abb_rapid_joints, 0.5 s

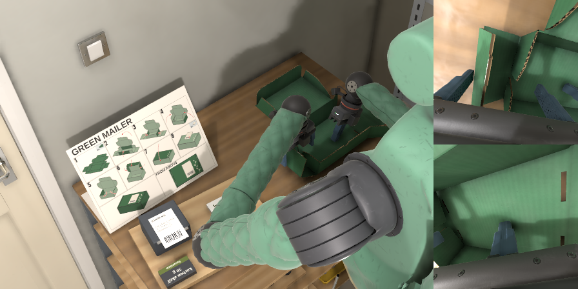R joints 8 21 -8 91 46 -96 1, 664 -293 15, -6 41 -91, 14 -90 -41, 0. L joints 33 11 -62 90 35 -92 70, 646 -124 62, 1 -7 -100, 16 -98 8, 110. Torso joints 917. Base. Camera -336 614 1515, 60 -28 -75, -49 -87 -7
T_ROB_R: MoveAbsJ [7.8,20.9,-7.9,91.1,46.0,-95.8,1.4], vmax, fine, tool0;
T_ROB_R: g_MoveTo 0.0;
T_ROB_L: MoveAbsJ [32.7,11.4,-61.6,90.4,35.2,-92.4,69.9], vmax, fine, tool0;
T_ROB_L: g_MoveTo 110.0;
Set_torso [917.5];
Set_base [0.0,0.0,0.0];

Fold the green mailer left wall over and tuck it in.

T_ROB_R: MoveAbsJ [7.6,20.6,-8.3,90.0,45.4,-94.7,0.9], vmax, fine, tool0;
T_ROB_R: g_MoveTo 0.1;
T_ROB_L: MoveAbsJ [31.6,12.5,-62.4,88.5,34.9,-89.1,68.8], vmax, fine, tool0;
Set_torso [915.9];
